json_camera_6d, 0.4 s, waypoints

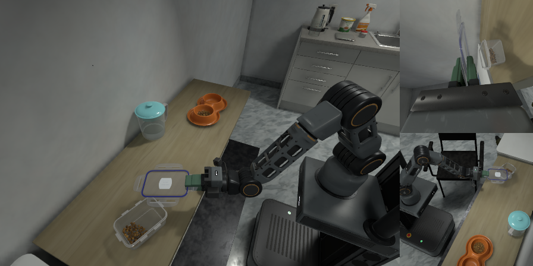R -34 158 643, -100 3 7, 6 74 67, 7. Camera 675, 3 -74 -67
{"arm": {"position": [-0.034, 0.158, 0.643], "rotation": [0.031, -0.674, 0.738, 0.063, 0.739, 0.671], "gripper": 0.007}}

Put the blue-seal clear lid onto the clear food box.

{"arm": {"position": [-0.086, 0.167, 0.622], "rotation": [-0.441, -0.614, 0.655, 0.105, 0.689, 0.717], "gripper": 0.000}}
